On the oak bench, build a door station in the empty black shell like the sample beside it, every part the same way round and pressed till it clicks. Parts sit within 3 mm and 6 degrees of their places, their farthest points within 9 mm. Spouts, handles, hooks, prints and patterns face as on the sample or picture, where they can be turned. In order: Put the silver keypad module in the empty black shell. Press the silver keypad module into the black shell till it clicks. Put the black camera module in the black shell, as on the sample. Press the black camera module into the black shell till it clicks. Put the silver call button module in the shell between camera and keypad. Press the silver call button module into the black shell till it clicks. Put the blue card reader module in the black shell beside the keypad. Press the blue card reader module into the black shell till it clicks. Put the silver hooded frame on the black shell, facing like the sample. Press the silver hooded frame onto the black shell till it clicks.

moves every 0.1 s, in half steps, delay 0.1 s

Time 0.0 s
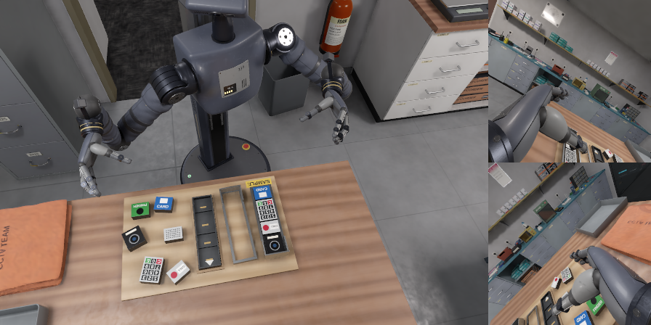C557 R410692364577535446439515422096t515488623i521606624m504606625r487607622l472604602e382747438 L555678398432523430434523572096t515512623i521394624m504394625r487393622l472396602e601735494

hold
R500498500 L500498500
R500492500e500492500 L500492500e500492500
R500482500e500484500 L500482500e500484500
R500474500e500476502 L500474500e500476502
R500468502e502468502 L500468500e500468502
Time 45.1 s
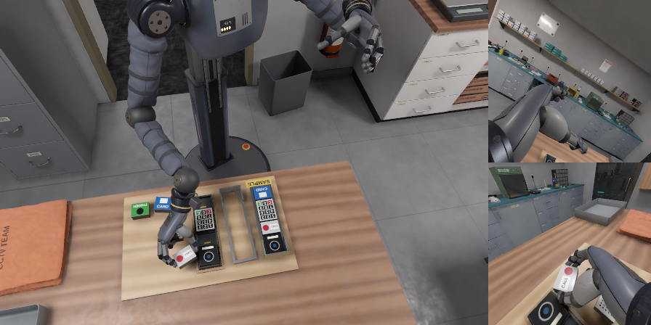C557 R461731324531579447414500450052t514511624i523579626m506579625r490541557l479540552e421702428 L555614398432523430434523572096t515512623i521394624m504394625r487393622l472396602e601670494

R544500555500534500500t502522497r499501499
R544500555500534500500r499502499l500501499e558510510
R541502551500532502500e538502495
R534508544500528502500e529498488
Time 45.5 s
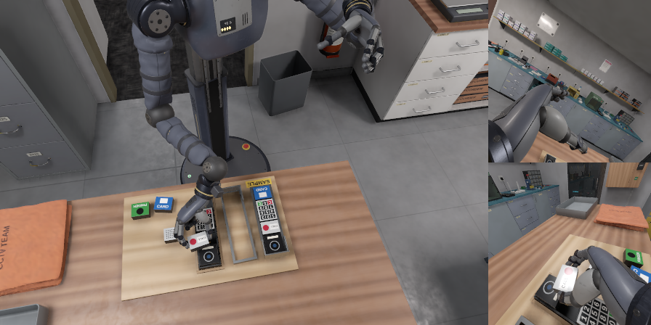C557 R469731335517579440404500472052t514511624i523578625m506579625r490543556l478542551e433705431 L556614398432523430434523572096t515512623i521394624m504394625r487393622l472396602e601670494

R524514531500520500500e519498489
R512520515500510500500e503498490
R503516504e495498493
R498508500e495498497
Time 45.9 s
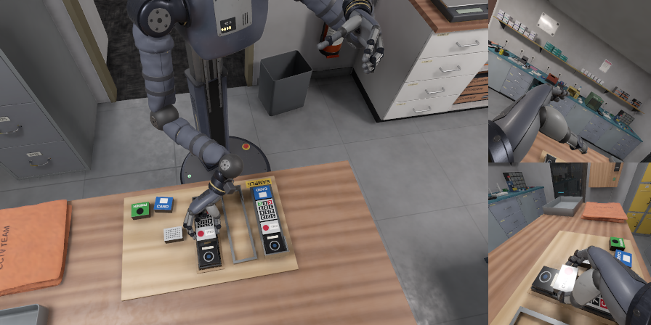C557 R472735339511578439402499482052t514511624i523578625m506579625r490543556l478542551e435705429 L555614398432523430434523572096t515512623i521394624m504394625r487393622l472396602e601670494

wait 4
R500500500
hold
hold
R502508500500502500500
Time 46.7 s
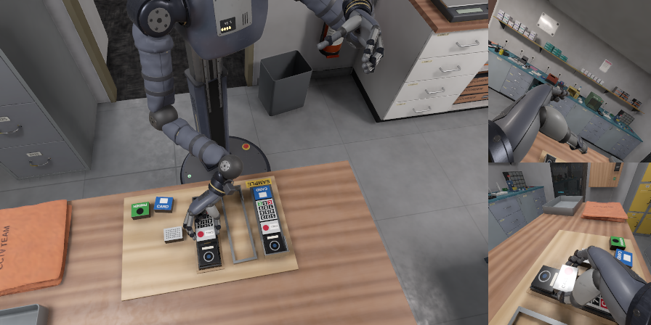C557 R472735339511578439402499482052t514511624i523578625m506579625r490543556l478542551e435704429 L555614398432523430434523572096t515512623i521394624m504394625r487393622l472396602e601670494

R502516498502504500500
R500516498
R500512498500502498500
R500510500
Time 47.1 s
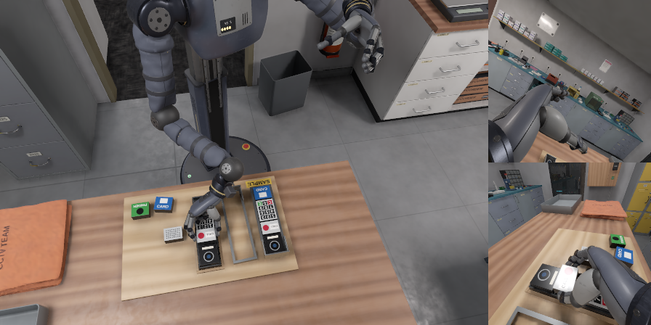C557 R472738339510579439401500483052t514511624i523578625m506579625r490543556l478542551e436705429 L556614398432523430434523572096t515512623i521394624m504394625r487393622l472396602e601670494

R500508502
R500508502
R500510500
R500512500
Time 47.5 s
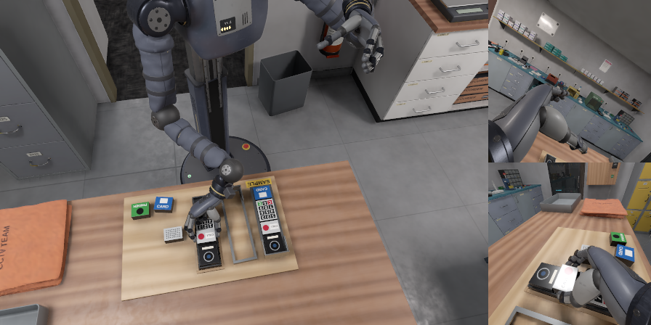C557 R472739339510578439401500484052t516512624i524578625m506579625r490543556l478542551e436705429 L555614398432523430434523572096t515512623i521394624m504394625r487393622l472396602e601670494

R500514500
R500512500
R500512500t500521497
R500512500
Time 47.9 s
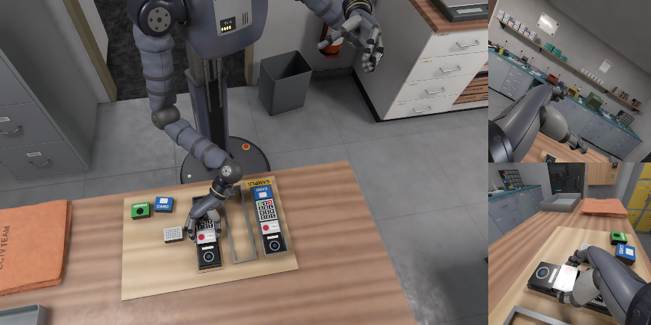C557 R472740339510578439401500484052t516511624i524578625m507578625r490543556l478542551e437705429 L555614398432522430434523572096t515512623i521394624m504394625r487393622l472396602e601670494

R500512500502500500500
hold
hold
R500510500t499517498i500492499m499493499
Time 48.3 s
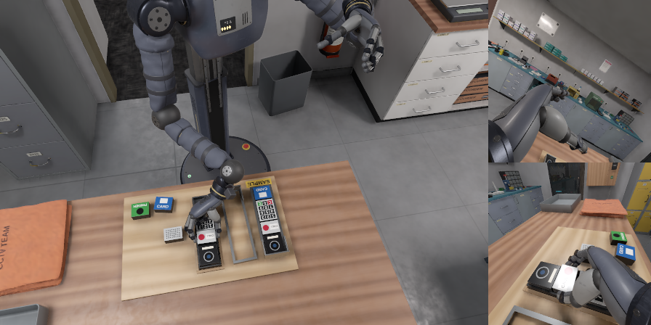C557 R472740339509578438401499484052t516511624i524578625m507578625r490543556l478542551e437705429 L555614398432522430434523572096t515512623i521394624m504394625r487393622l472396602e601670495

R500508500t500506500i500497500m500497500
R500506500t500499500i500501500m500501500
R500504500t500498500i499502500m500502500
R500500500t500497500i499503500m500504500
R500496500504500499500t500496500i500504500m500505501
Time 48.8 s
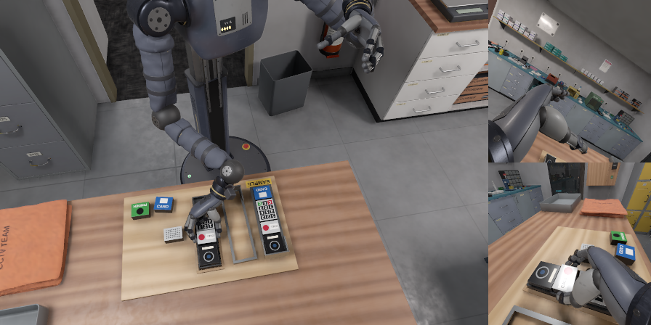C557 R472741339509579439401499484056t516509624i524580625m508580624r490543556l478542551e437705429 L555614398432523430434523572096t515512623i521394624m504394625r487393622l472396602e601670494

R501484496512500502500t500496500i500506500m499506501r500498504l500498504
R505472495525498503500t500499500r500499504l500499503
R507470495531498504500r500498507l501498506
R505476495531498504500r500500504l501500503
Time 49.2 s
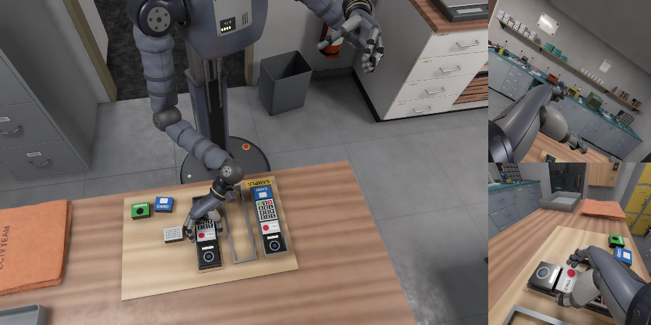C557 R473737339509586449401500483065t516506624i524586625m507586625r490542559l478540554e440703425 L555614398432523430434523572096t515512623i521394624m504394625r487393622l472396602e601670494

R503488495521498503500t499501500r500500504l500500503e510490472
R500496498r500500502l500500502
Rr500500502
Rr500500502
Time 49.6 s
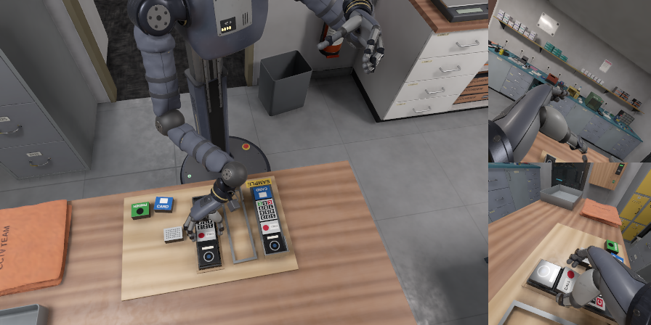C557 R474735338507591460402500482065t515507624i524586625m507586625r490541564l478540558e441702421 L555614398432523430434523572096t515512623i521394624m504394625r487393622l472396602e601670494

Rl501500501
Rr500499501
R500500500502500500500t500504500i500495500m500496500r500499501l501499501
R500500500508500501500t500512500i500488500m500488500
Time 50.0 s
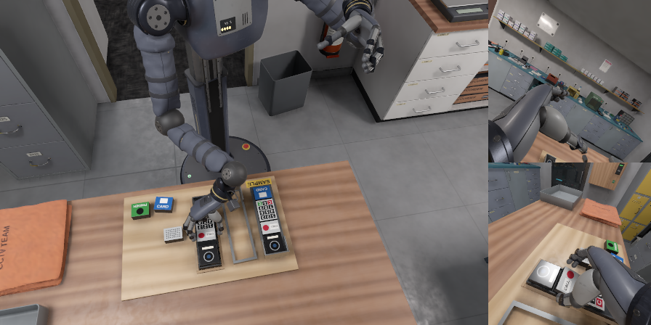C557 R474735339507592460402500482063t515507624i524585625m507586626r490540566l479539559e441702421 L555614398432523430434523572096t515512623i521394624m504394625r487393622l472396602e601670494

R500500498517500504500i500488500m500488500
R501500496525500505500t500511500i500488500m500488500
R503502495527500504500t500509500i500495500m500494500
R501502496527500504500t500503500i500495500m500495500
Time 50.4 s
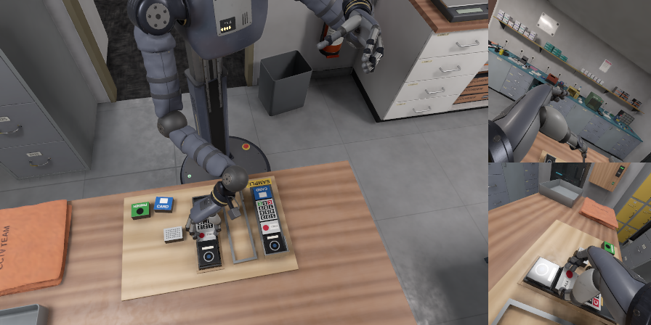C557 R474735339505597475402500482036t515521625i524571625m507572626r490540566l479539559e445700416 L555614398432523430434523572096t515512623i521394624m504394625r487393622l472396602e601670494

R499502496525500505500t500503500
R499500496523500505500t500502499m500497499
R500500498523500503500t501509498i500496499m499495498r500500498l500501498
R500500498519500504500t500502500i500499500m500499500r500500499l500501500
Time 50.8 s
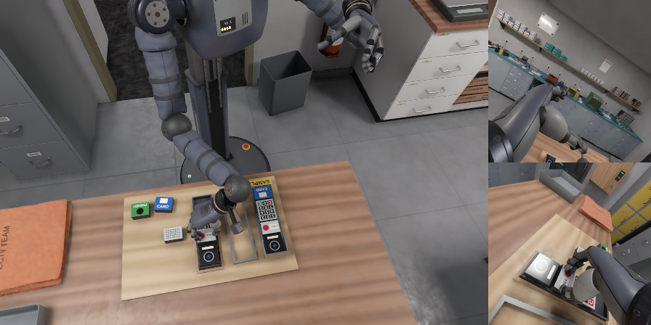C557 R474736339502600493402500482027t515525624i524568625m506567625r490540566l479539559e450697410 L555614398432523430434523572096t515512623i521394624m504394625r487393622l472396602e601670494

R502502498514500502500t500505499i500497499m500498499r500500499l500500499
R502508498508500501500t500497501i500502501m500503501r500500501l500500501
R500514498
R498520500
